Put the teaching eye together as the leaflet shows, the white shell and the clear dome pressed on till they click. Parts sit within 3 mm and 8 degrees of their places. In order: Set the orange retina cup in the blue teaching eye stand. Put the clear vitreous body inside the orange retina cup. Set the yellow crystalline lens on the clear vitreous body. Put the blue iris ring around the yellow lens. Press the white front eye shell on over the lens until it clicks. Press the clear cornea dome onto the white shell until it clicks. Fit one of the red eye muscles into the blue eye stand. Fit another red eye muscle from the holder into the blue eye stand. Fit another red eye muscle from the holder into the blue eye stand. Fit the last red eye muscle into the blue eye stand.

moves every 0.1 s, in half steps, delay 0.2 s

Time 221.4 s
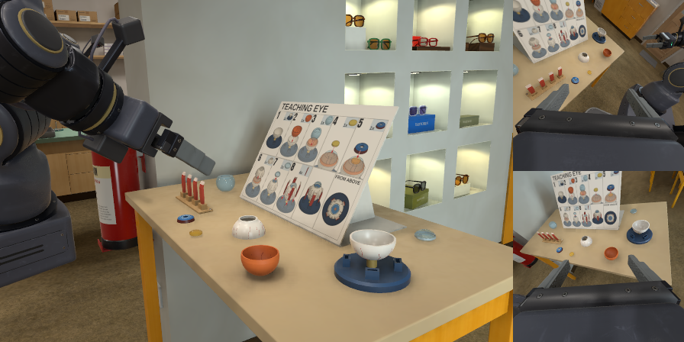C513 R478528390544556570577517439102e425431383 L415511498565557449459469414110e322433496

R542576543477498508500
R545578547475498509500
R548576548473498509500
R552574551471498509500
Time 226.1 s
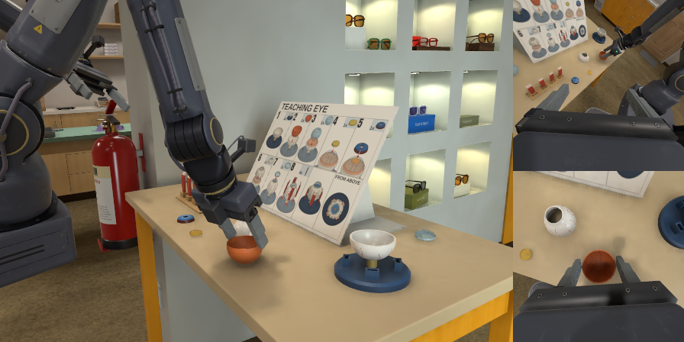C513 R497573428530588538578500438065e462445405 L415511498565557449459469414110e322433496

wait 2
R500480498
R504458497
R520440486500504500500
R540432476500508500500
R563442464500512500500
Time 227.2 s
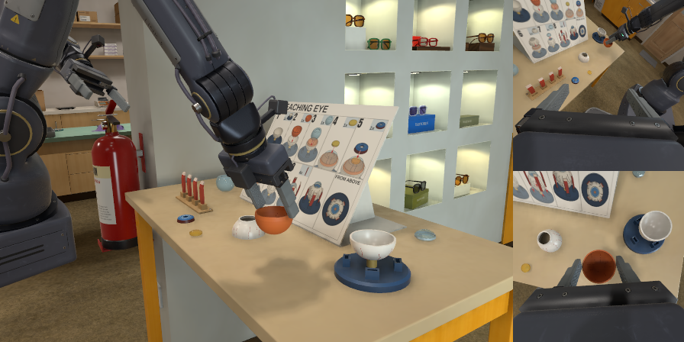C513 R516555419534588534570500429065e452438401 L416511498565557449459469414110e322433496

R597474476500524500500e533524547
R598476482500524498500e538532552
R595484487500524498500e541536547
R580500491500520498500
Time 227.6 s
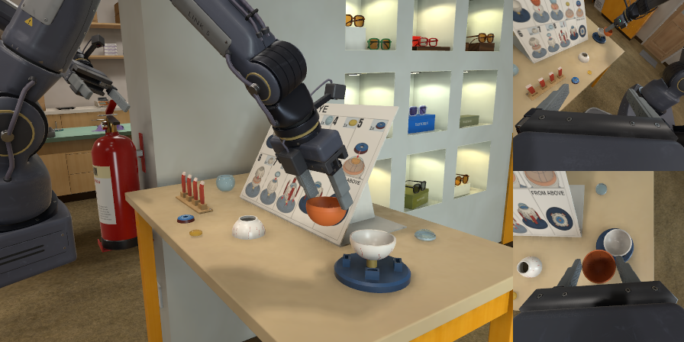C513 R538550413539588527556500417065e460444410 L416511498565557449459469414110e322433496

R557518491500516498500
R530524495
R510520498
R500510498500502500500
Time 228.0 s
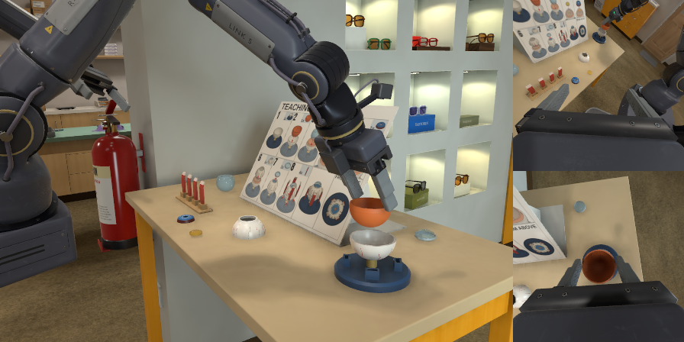C513 R551552412543588522547500411065e468452416 L416511498565557449459469414110e322433496

hold
hold
hold
hold
R498516500
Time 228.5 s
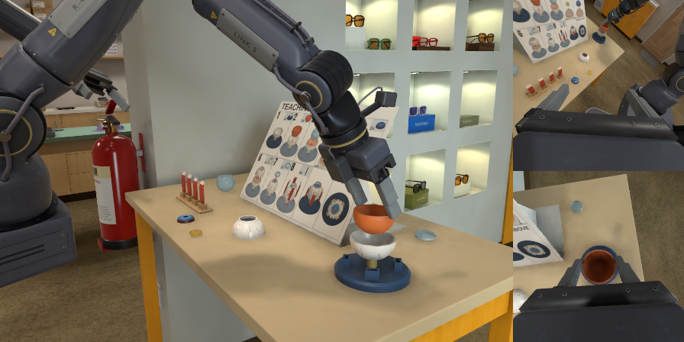C513 R552554412543588522546500411065e469453416 L416511498564557449459469414110e322433496

R498534500
R498540498
R496534499
R496524499
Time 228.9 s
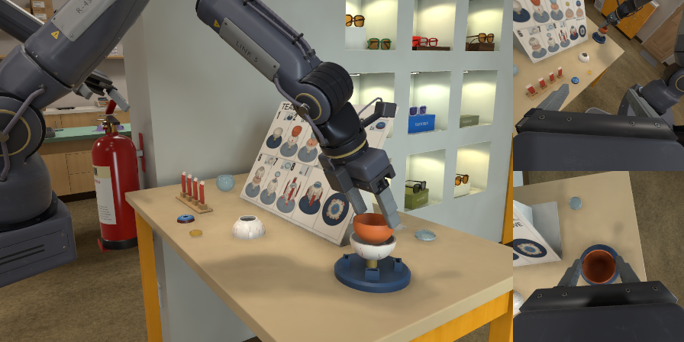C513 R552560412543588522546500411065e471456416 L416511498564557449459469414110e322433496

R498514500500500500511
R498504500
hold
hold
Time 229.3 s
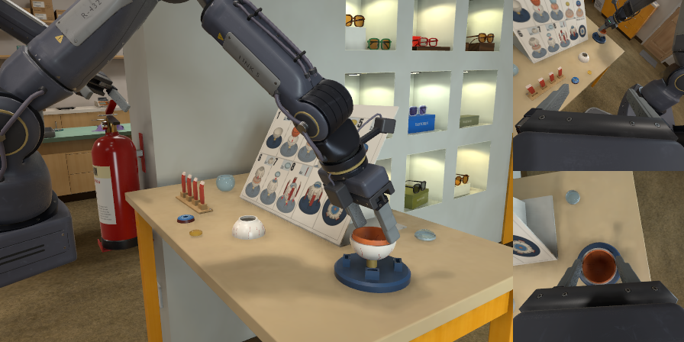C513 R552564412543588522546500411074e473458415 L416511498564557449459469414110e322433496

hold
hold
R495480505500498500500
R489462516500496500500
R474460547500492498500
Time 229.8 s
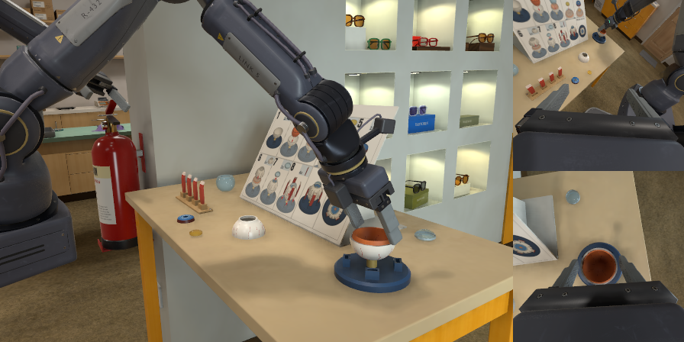C513 R551563412542588522546500411076e472457415 L416511498564557449459469414110e322433496

R459470575502488498500
R450478593502484500500
R449484597500482500500
R447490599500482500500
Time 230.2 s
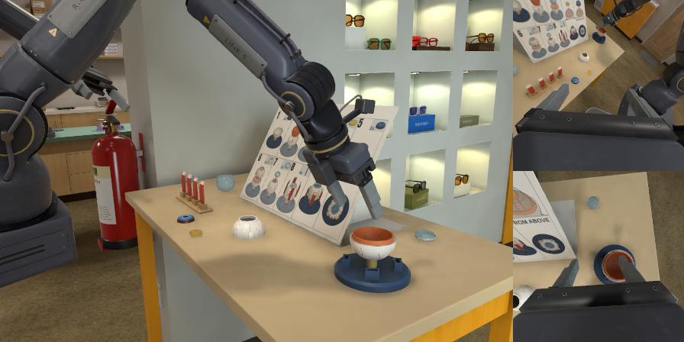C513 R544556427541587526554500416076e465449418 L415511498564557449459469414110e322433496

R446492602502482500500
R447492599502482500500
R447492599502482498500
R447492599502482498500
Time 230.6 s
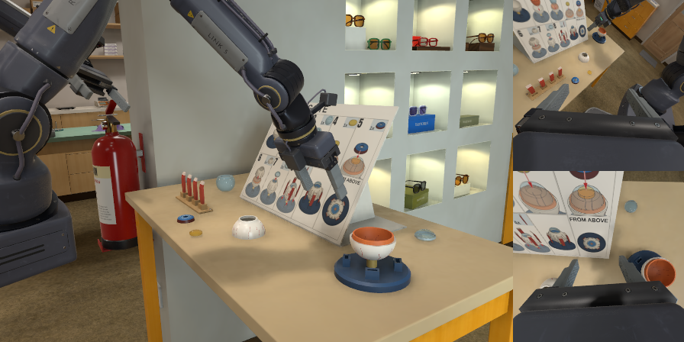C513 R533554448537587532565500424076e458446424 L416511498564557449459469414110e322433496

R447492601502482500500
R446492602502482500500
R447490597502482500500
R448488595502482500500
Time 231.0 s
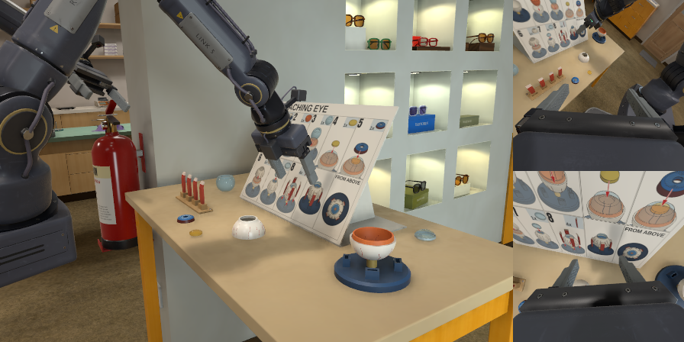C513 R521553471534586538574500433076e452444431 L415511498564557449459469414110e322433496

R449488597502482500500
R449488597502482500500
R449486597502482500500
R447486597502482498500
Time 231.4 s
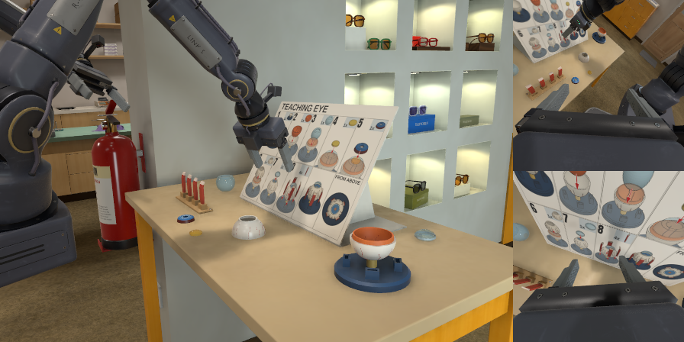C513 R510551492528586543583501444076e445445440 L415511498565557449459469414110e322433496

R447484597502482498500
R447484599502482500500
R447484599502482500500
R448488595502482500500
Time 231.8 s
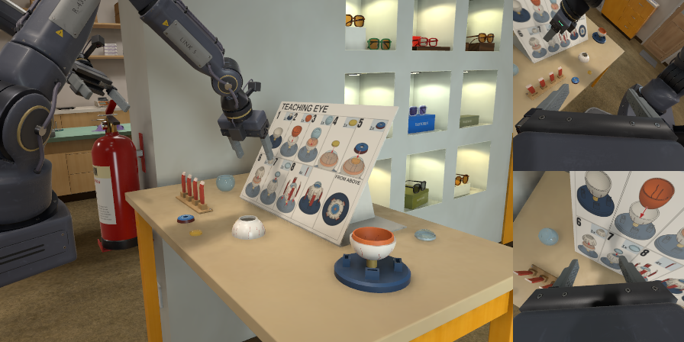C513 R498548514523585547590500456076e437447450 L415511498565557449459469414110e322433496

R446492595502482500500
R447502597502482498500
R448516595502482498500
R454538584502486500500
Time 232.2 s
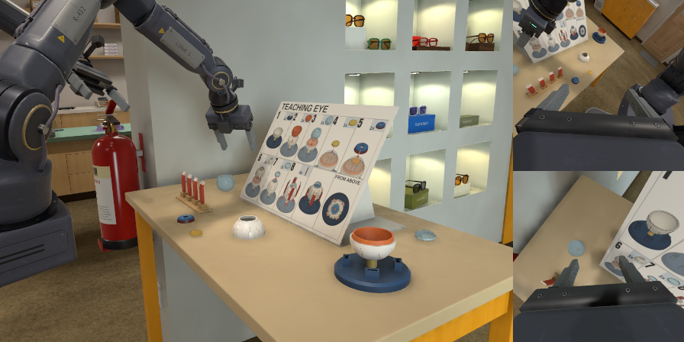C513 R487547536517585550595500468076e430453460 L415511498565557449459469414110e322433496

R460556572502488500500
R474564547502490500500
R486564525
R495548507
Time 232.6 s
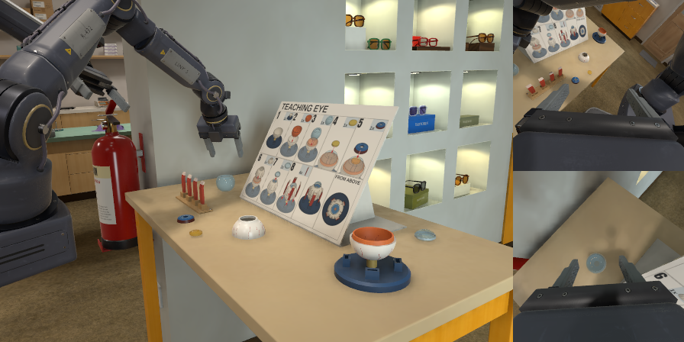C513 R478558551512585552597500477076e430465470 L415511498565557449459469414110e322433496

R498528500
R500512498
hold
hold
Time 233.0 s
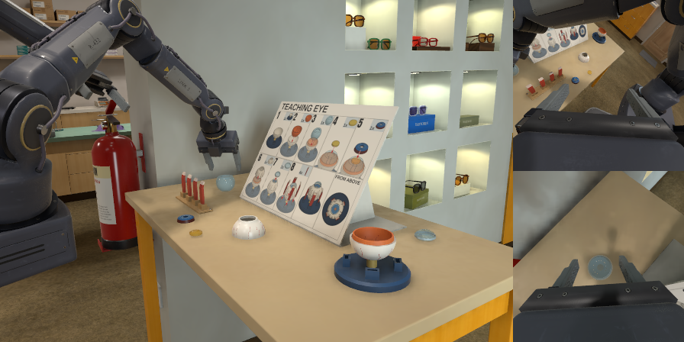C513 R478566553512584552597500478076e432469472 L415511498565557449459469414110e322433496

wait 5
R501500496
hold
R500498498
hold
R500500498
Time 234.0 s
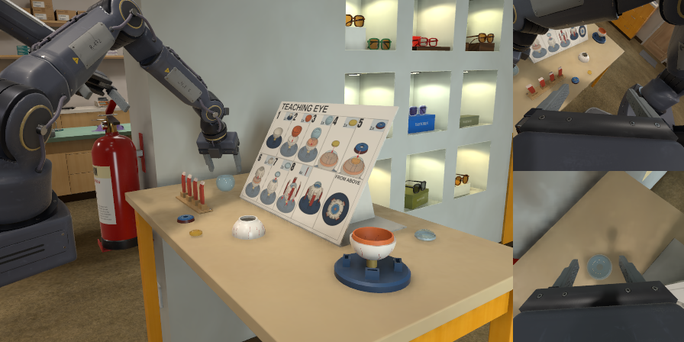C513 R478566552512584552598500478076e432469472 L415511498565557449459469414110e322433496

R499516496
R501530496
R501532496
R501522496
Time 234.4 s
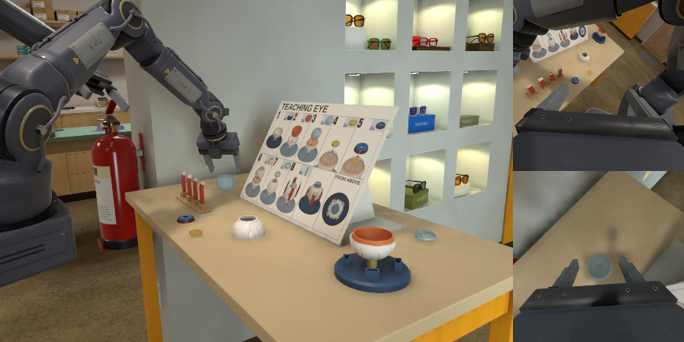C513 R478568552512584552598500478076e433471473 L415511498565557449459469414110e322433496

R500510498
hold
hold
R500498498500500500476
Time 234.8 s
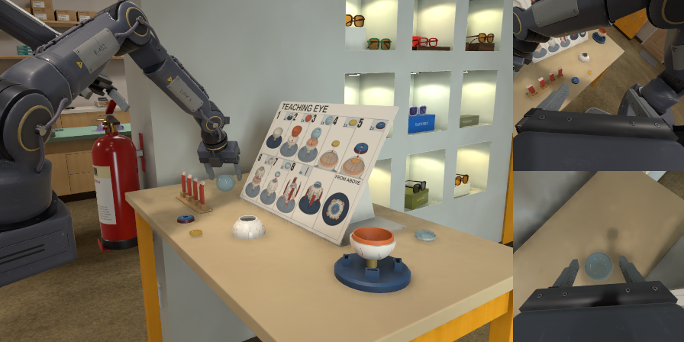C513 R478573552512584553598500478076e434473473 L415511498565557449459469414110e322433496

hold
hold
hold
hold
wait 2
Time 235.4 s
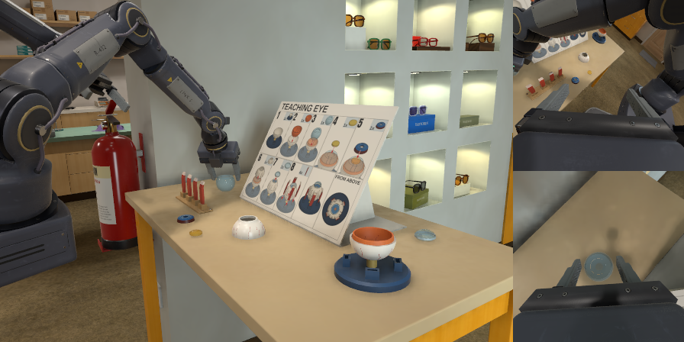C513 R478573552512584552598500478056e434473473 L415511498565557449459469414110e322433496

hold
R501478494
R502456487
R508436466502506500500
R514430443500512500500
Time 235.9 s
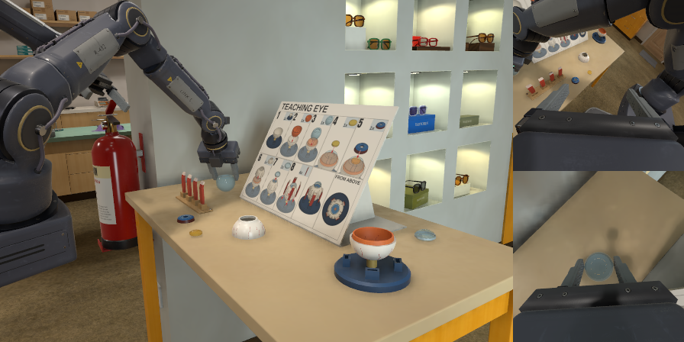C513 R479570552512584552598500478056e434470472 L415511498565557449459469414110e322433496

R522438421500516500500
R525448406500518500500
R528460399500518500500
R528468397500518500500
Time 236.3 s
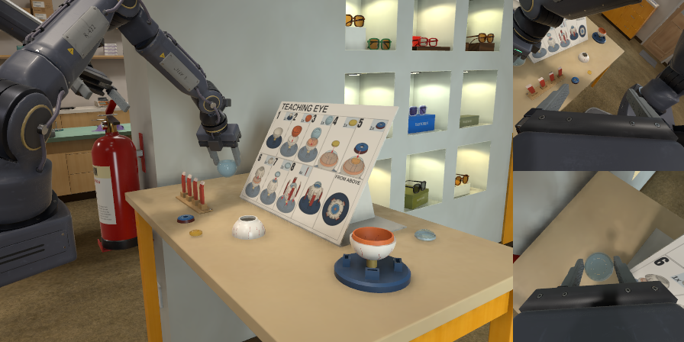C513 R482557538517584552595500469056e432455461 L415511498565556449459469414110e322433496

R529474393500520500500
R529478395498520500500
R531480395498520500500
R533482392500520500500
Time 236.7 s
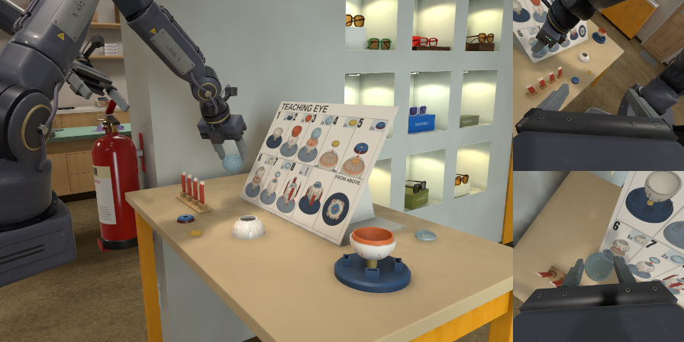C513 R488550516524584549590500456056e434444448 L415511498565557449459469414110e322433496

R536486396500522500500
R542486395500522500500
R544488396500522500500
R546490396500522500500
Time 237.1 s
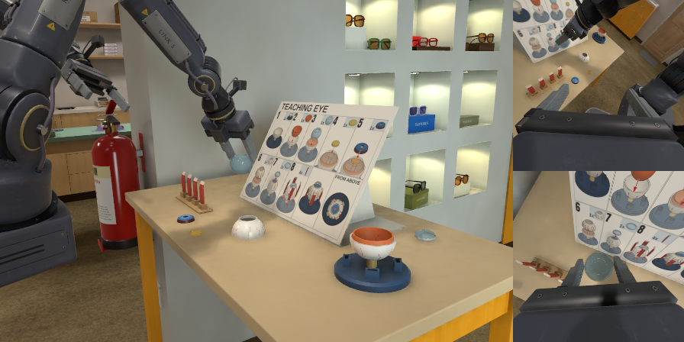C513 R496547493531584544581500442056e437438434 L415511498565557449459469414110e322433496

R549492400498522500500
R553494401498522500500
R556496404500522500500
R558496406500522500500
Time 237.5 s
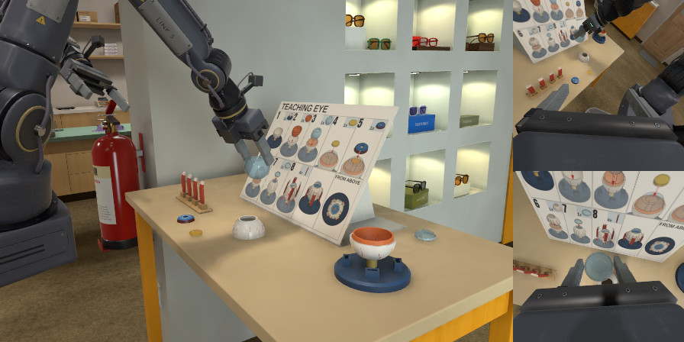C513 R507545471538584538571500429056e440436424 L415511498565557449459469414110e322433496

R562498407500522500500
R563500411500522500500
R567502410500522498500
R567504412500522498500
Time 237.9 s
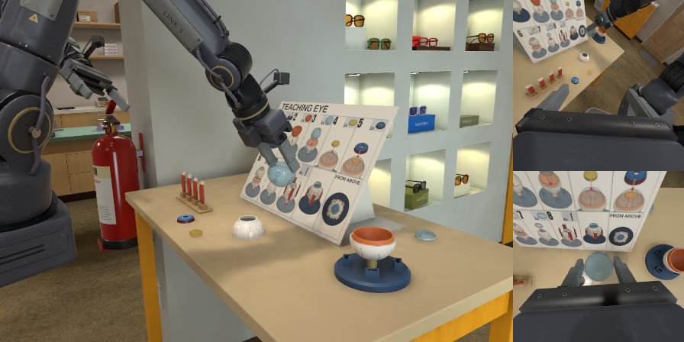C513 R520545451543584532558500419056e446437418 L415511498565557449459469414110e322433496

R569506412500522500500
R568506414500522500500
R566508417500522498500
R564510417500522498500
